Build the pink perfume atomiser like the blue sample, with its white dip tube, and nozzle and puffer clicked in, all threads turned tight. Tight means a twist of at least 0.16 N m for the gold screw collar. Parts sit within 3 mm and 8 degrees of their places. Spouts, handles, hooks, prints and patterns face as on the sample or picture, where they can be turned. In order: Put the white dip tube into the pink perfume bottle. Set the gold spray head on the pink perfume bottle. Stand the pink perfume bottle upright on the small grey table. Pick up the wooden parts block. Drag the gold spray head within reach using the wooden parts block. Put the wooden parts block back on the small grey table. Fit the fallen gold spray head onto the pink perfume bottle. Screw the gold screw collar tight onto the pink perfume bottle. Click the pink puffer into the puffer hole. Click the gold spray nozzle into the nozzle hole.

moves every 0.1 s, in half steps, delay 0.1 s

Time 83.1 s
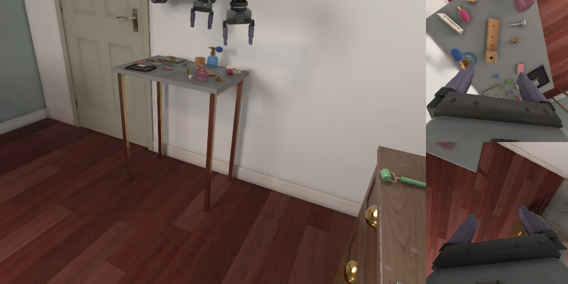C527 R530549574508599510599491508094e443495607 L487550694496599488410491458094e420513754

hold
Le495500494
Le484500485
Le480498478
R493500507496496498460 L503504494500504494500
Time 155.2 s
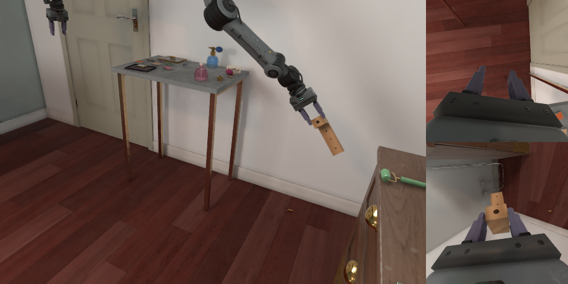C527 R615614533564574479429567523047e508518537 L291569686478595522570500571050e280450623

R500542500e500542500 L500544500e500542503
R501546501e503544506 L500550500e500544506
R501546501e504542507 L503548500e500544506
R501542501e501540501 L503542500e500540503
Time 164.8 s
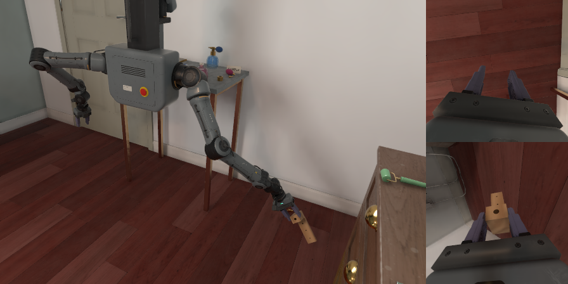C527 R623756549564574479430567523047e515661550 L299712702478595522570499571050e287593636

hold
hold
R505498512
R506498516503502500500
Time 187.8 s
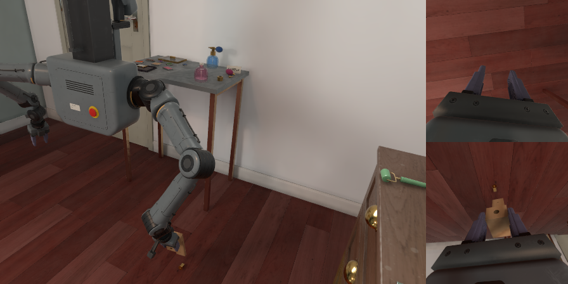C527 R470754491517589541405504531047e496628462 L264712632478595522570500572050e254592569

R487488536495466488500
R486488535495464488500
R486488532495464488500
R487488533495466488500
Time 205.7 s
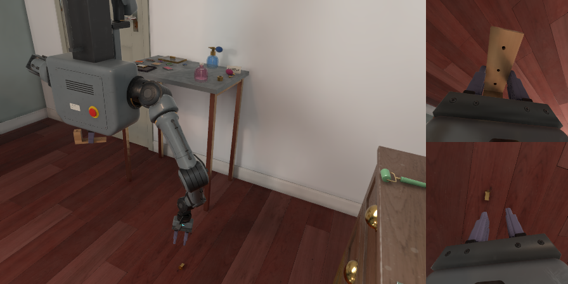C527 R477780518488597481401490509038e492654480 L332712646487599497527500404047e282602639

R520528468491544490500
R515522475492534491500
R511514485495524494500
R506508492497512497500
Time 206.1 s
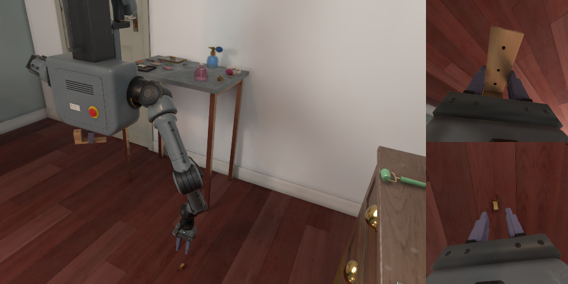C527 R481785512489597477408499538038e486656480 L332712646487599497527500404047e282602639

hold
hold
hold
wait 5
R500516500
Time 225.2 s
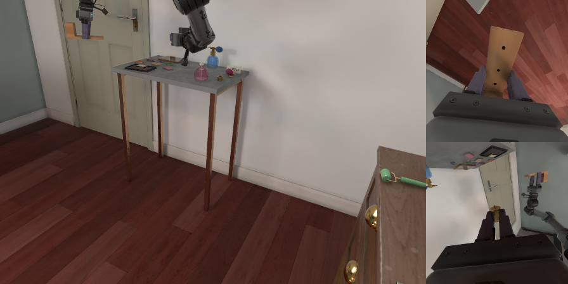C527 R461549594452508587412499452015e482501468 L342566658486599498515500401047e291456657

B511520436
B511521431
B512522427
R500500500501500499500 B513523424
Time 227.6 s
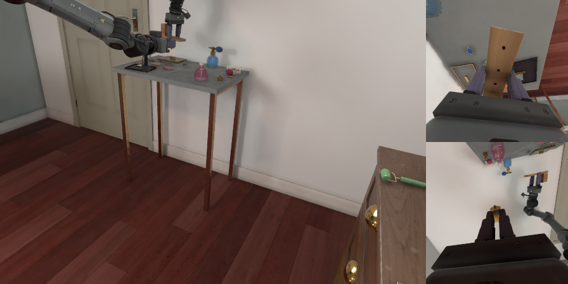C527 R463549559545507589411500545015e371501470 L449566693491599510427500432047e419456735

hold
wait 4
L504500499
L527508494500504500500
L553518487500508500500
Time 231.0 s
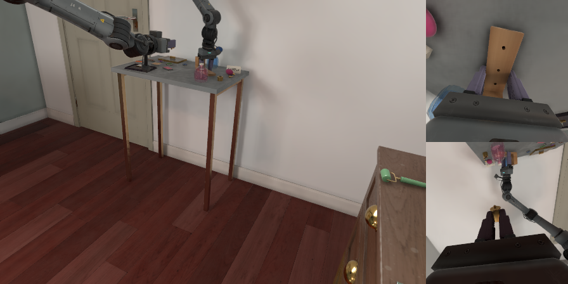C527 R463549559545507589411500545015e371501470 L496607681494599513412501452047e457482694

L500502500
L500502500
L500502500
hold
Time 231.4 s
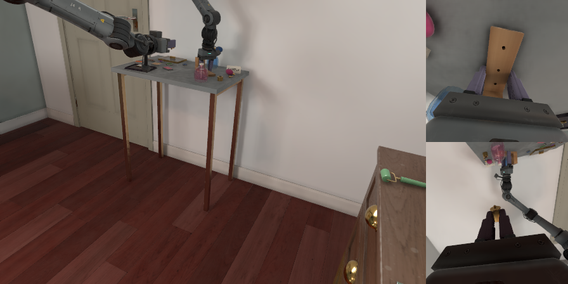C527 R463549559545507589411500545015e371501470 L496608681494599512412501452047e457483694

hold
hold
R510510529
R521520559 L501500501500500500521
R530526581
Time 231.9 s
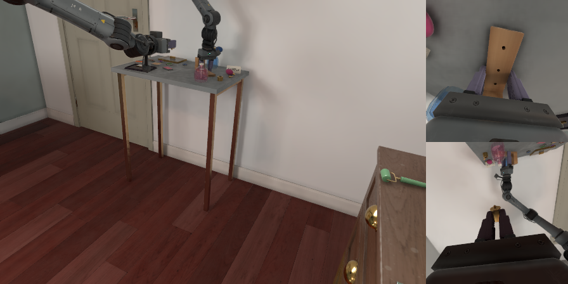C527 R464550562545507589411500545015e372503472 L496608681494599513412501452047e457483694

R534532591
R535534598 L500500500
R534534599
R535534598
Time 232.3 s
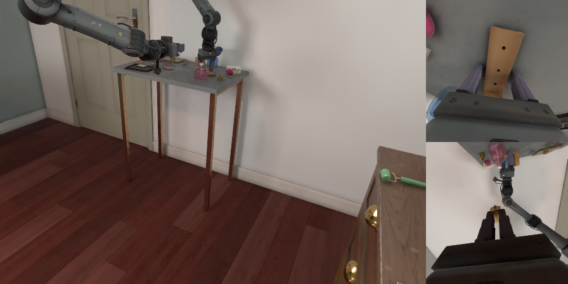C527 R471557581545507589411500545015e380517485 L496608681494599513412501452068e457483694

R535534598 L500496500
R535534598 L500480500
R535534598 L501460499
R535534598 L501444499
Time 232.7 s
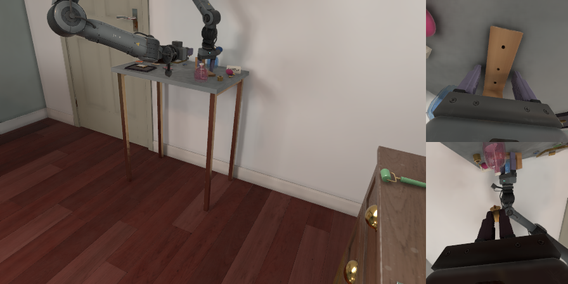C527 R479565604545507589411500545015e391528502 L496606681494599513412501452068e457481695

R535532598 L500436497499500499526
R534532596 L495444488489498494500
R533532592 L490458477477498486500
R525526575499498501500 L483472467467498479500
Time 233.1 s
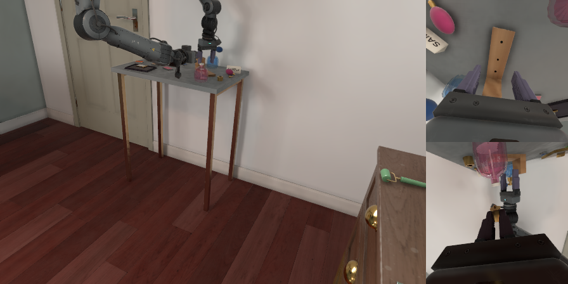C527 R488573628545507589411500545015e406533525 L496593679498600507413501451069e452471708

R519518550 L479480457459498475500
R509510522 L480482451454498474500
L479480454453496472500
R499500499 L479478454453496472500
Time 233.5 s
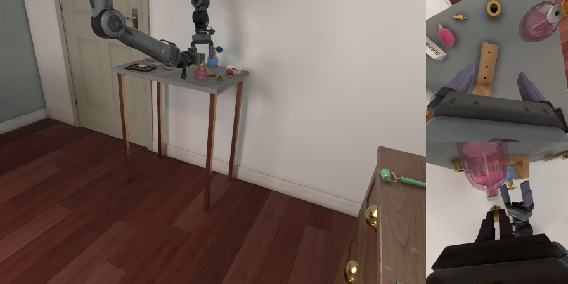C527 R492576638544507589410500544015e411532532 L492588671514597481414503450094e440470720

L478476455455498471500
L478474455453498472500
L479474457453498472500
L478474458453498472500
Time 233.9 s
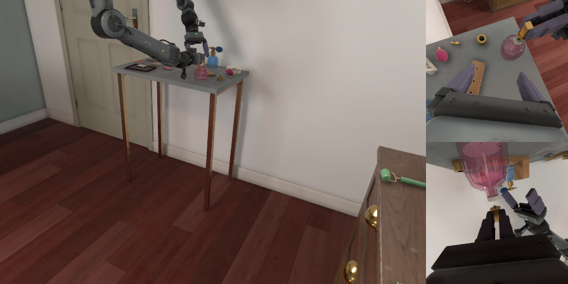C527 R491576638544508589410500544015e410532532 L487582661533580450415502447094e424472730

L478474461454498474500
L482480471464498479500
L487486480475500485500
L493494490486500491500
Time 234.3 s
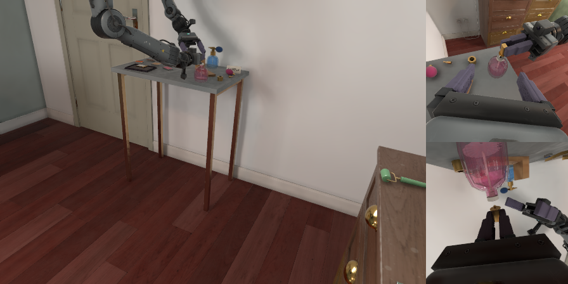C527 R491576638544508589410500544015e410532532 L483577653547553429417500445094e416477731

hold
L499500499
Le507496499
hold
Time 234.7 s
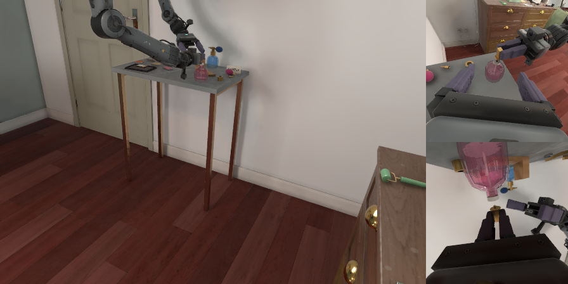C527 R491576638544508589410500544015e410532532 L482576652549547426417500445094e415479731

L503500500
R500500500
hold
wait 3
R501506501504500499500
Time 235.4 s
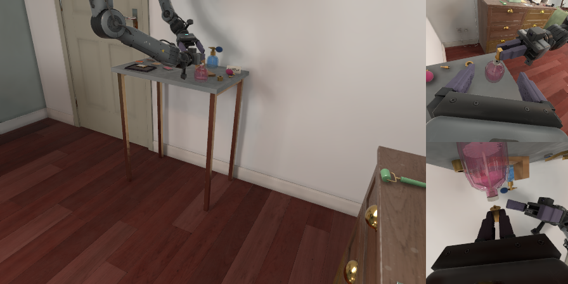C527 R491576638544508589410500544015e410532532 L482576652549547426417500445094e416479730

R501510501506500497500
R501512501506500497500
R501512501504500499500
R501512501
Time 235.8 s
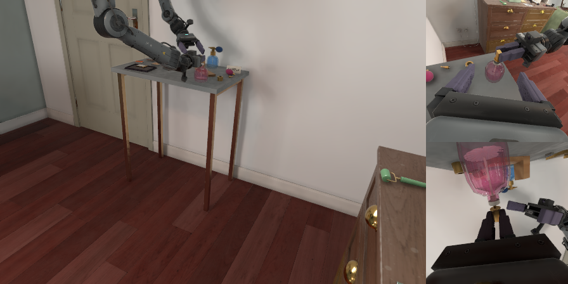C527 R492579638544504590410499544015e412532533 L482576652549547426417500445094e416479730

R500512500
R500510500
R500506500
hold
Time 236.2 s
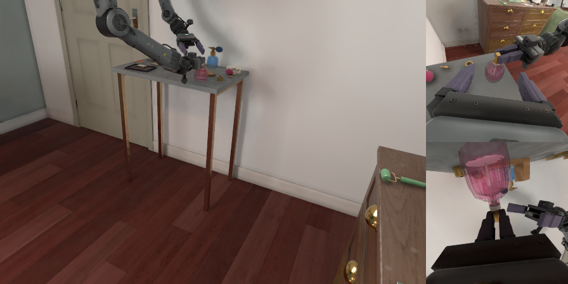C527 R492580638544503590410499544015e414531535 L482576652549547426417500445094e416479730

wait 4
R500500500500500500500
hold
hold
hold
R500502500500500500511 L494486511500500500460
R499504499499500501500 L489476518498498504460
L501486516496484522460
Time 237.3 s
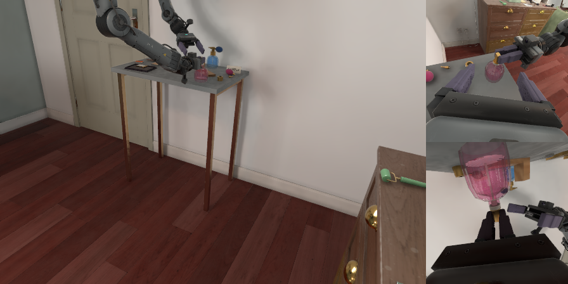C527 R492580638544502590410499544015e414531535 L481575652549547426417500445094e415478731

L518502505492468542500
L527516497490460555467
R500500497 L531522493489456559500
R492494483 L534524493490454560500
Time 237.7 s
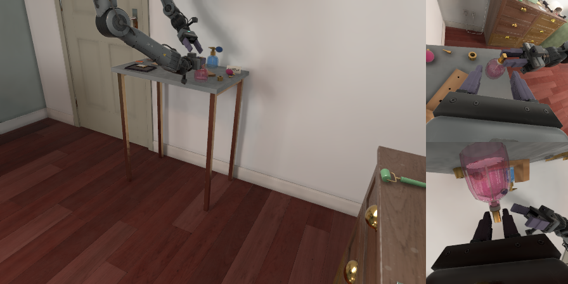C527 R492581638544503590410499544026e414531535 L485575654548559435438471427054e416476732

R485490465497500497540 L533526492490454560500
R483490464490496480540 L530526489490454560500
R490490471481490461540 L532524490493450558500e549508474
R499490482470484443540 L536520495496444552500e549508471
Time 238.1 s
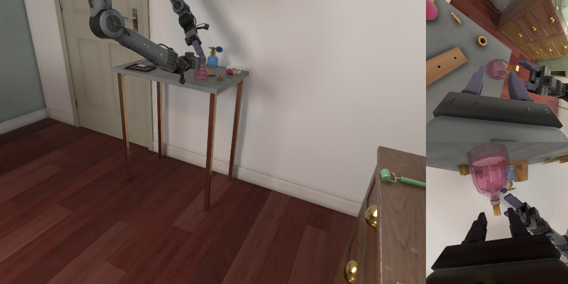C527 R488579631543504590410511542062e411532526 L492581652538575446486447417051e425478727

R502494487463480433500 L536522495499440547500
R502498490459478429500 L533524492501438545500
R503500492458478427500 L532522490501436545500
R506498492461480427500 L531520493502436544500
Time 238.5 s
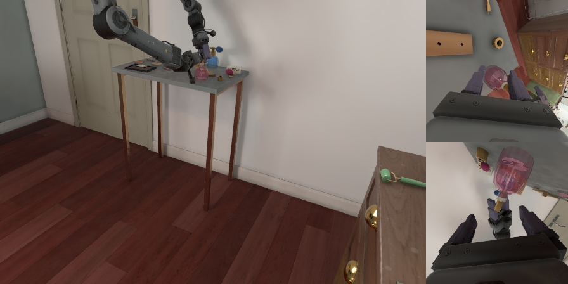C527 R489578629533510594421558522094e418529518 L499585651531586459537450422051e433481721

R506498492464478428500 L531522493502436541500
R503498492466474428500 L531522493505432536500
R503498492471468426500 L533522494510430529500
R503496492472466425500 L533520494513430526500
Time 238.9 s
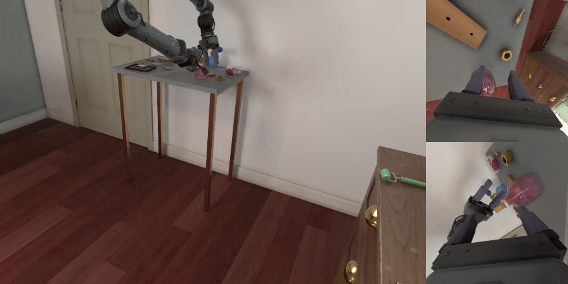C527 R490578627526521594465593489094e429524511 L506590649520595474583470452051e444486709

R506498492474466427500 L531520493514428525500e549518420
R505498490474466427500 L531520493514428525500
R505498490475466425500 L530520494513432523500
R503498492479462427500 L522514494510446520500
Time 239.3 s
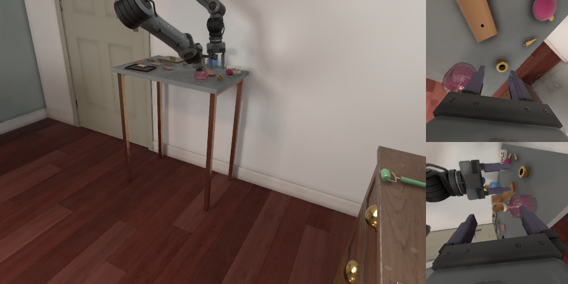C527 R491577625515530594526591467094e440516507 L513595648510599493600490502051e454491691

R502496493485456427500 L514510495508462515500
R505496493488454427500 L508504500505480506500
R506496492488454430500 L501502501
R503498492488456430500
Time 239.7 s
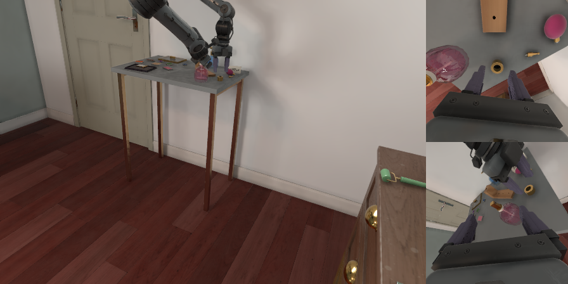C527 R492576623504537593579555475094e451507507 L517597646500600500595500532051e459492676

R503498492489458432500
R503498492490466444500
R503498494493476463500
R501500499497488481500
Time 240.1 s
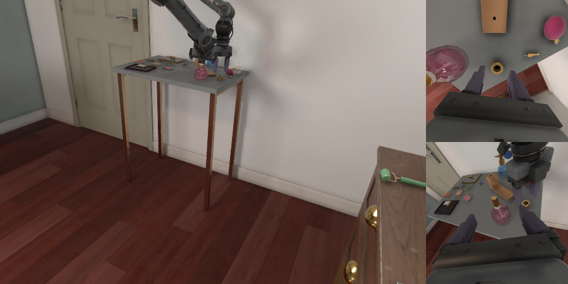C527 R493576621496546589600505502094e461497508 L517597647500600500595500532051e459492676

hold
hold
hold
hold
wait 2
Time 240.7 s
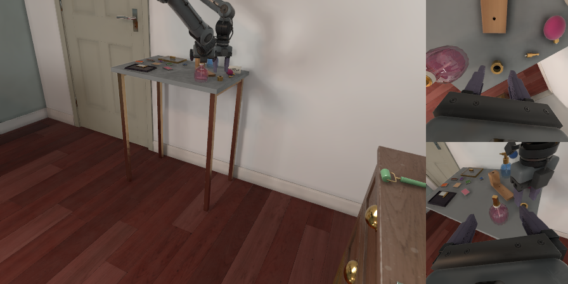C527 R493576621495547588600500506094e461497508 L517597647500600500595500532051e459492676

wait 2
L500518500
L501534499
L500540497
L501538499
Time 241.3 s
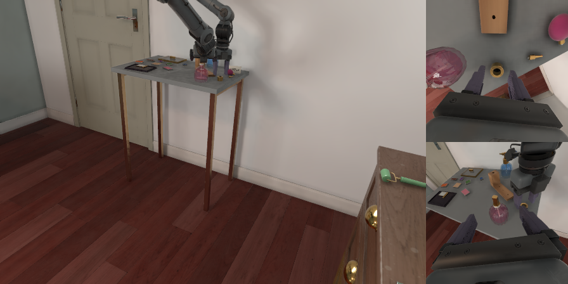C527 R493576621495547588600500506094e461497508 L517602647500600500595500532051e459493672

R500500500 L500530500
L500518500
L500508500
hold
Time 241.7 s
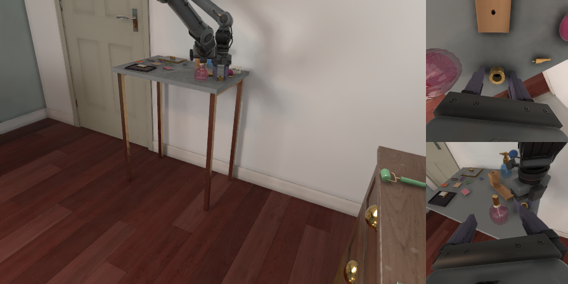C527 R493576621495547588600500506094e461497508 L517608646500600500595500532051e459496665

hold
L501500501500500500471
hold
hold
hold
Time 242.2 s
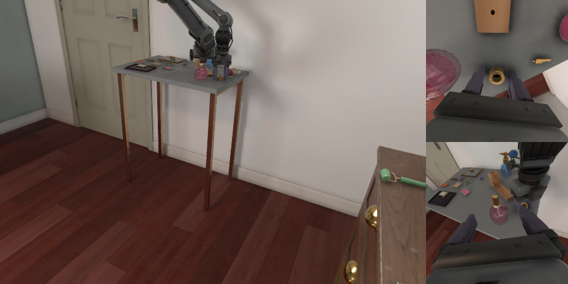C527 R493576621495547588600500506094e461497508 L517608647500600500595500532051e459496664

hold
hold
hold
hold
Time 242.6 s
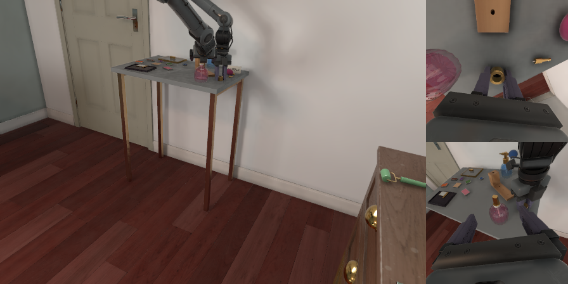C527 R493576621495547588600500506094e461497508 L517608647500600500595500532030e459496664

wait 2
R496524517507508499500 L500482500
R493552534517518498500 L499460499499496501500
R488574549524526500500 L493444501500482506500
R490582555526530498500 L487436498500466508500
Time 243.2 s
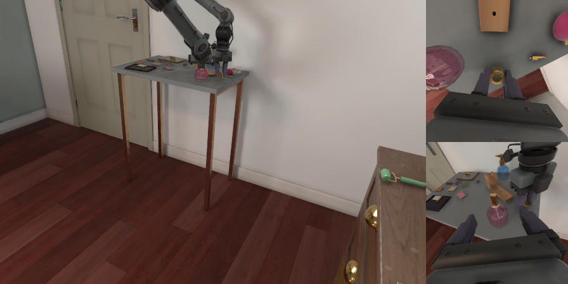C527 R492583626503539592600499497094e457503512 L517602647499600500594501535030e459495670

R494574559520526498500 L483432494499446514500
R501560561514518498500 L479432495501428516500
R509540551 L480430493504422513500e505480523
R505524536 L478432493505420512500e507470529
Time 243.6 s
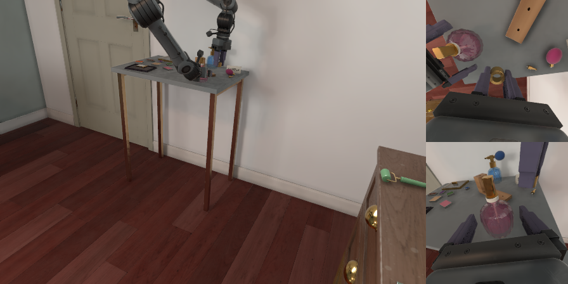C527 R492598638518526595598500481094e443519533 L513587645491600498568508573030e459491677

R505510517500502500500 L469440487507418507500e504470540
L458454484511418503500e498468548
L444470480511418498500e492470553
L440480479510418493500e489470553
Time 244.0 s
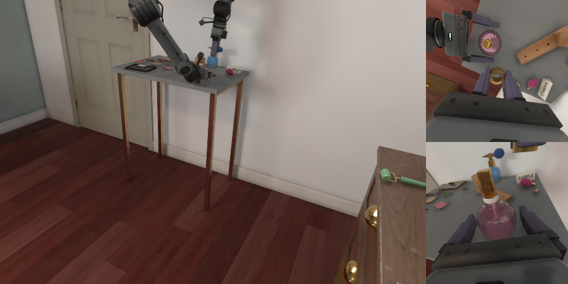C527 R492600642519526595598500480094e440520545 L505575643489599498513503599030e460485686

L439484477508420488500e489466550
L443488479505426485500e485482540
L462502486502452490500
R500500500500500500472 L483516494500480497500
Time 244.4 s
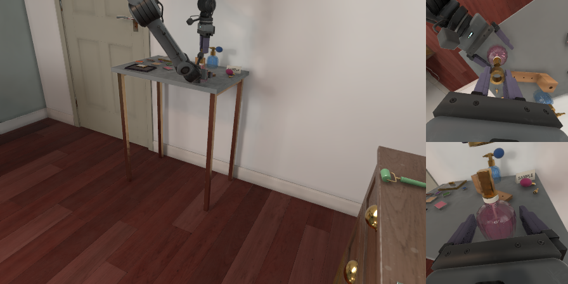C527 R492600642519526595598500480094e440520544 L492572638499600500458500591030e457479696

L499512499500494500500
R501500501
hold
hold
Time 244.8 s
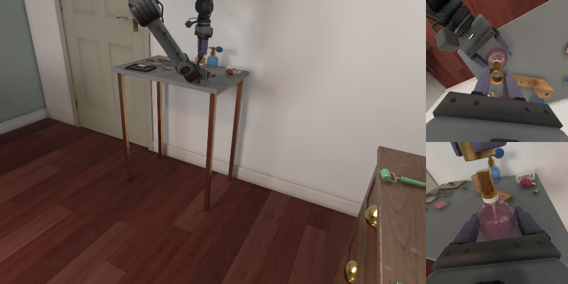C527 R492600642519526595598500480073e440520545 L492574638500600500454500589030e456481697

hold
hold
R500500500500500500493
R500500500500500500504
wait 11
L499508499
L500518497
L500526497
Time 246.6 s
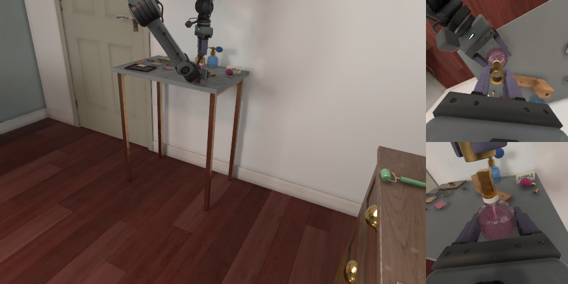C527 R492600642519526595598500480072e440520545 L491574638500600500454500589030e456481696

L500530500
L500528500
L500522500
L500518500
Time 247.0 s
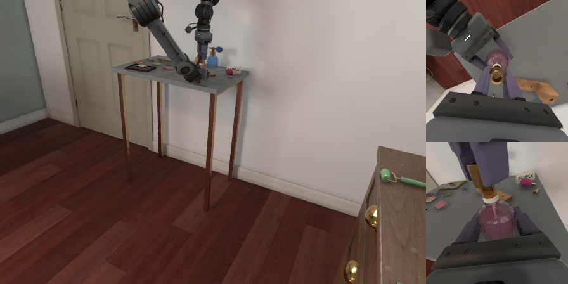C527 R492600642519526595598500480072e440520545 L491581638500600500454500589030e456484695

L500518500
L500518500
L500518500
L500516500
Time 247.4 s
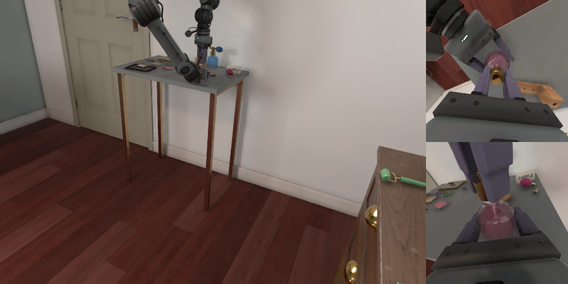C527 R492600642519526595598500480072e440520545 L491585637500600500454500589030e455486694

L500510500
hold
L500506500
hold
R497500500
